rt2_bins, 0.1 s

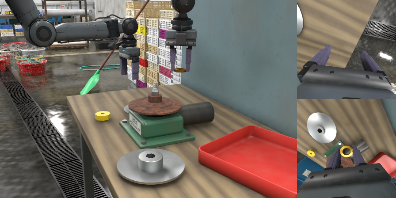R 533 -133 176, -1 0 -100, 77 -64 -1, 38. L 540 240 81, 0 0 -100, 0 100 0, 94. Camera -78 -931 380, 50 81 -30, 85 -52 0

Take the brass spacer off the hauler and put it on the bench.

0 137 132 113 127 128 128 179 128 128 128 128 128 128 0
